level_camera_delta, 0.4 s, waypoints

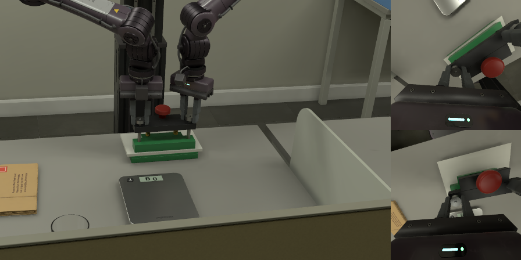R -98 793 1582, 0 100 0, 99 0 13, 25. L 37 793 1618, 1 100 0, -89 0 46, 24. Base. Camera 917, 3 46 89, 100 -7 0

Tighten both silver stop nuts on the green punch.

R500501500500501500519 L500500500500502501520 B500500500
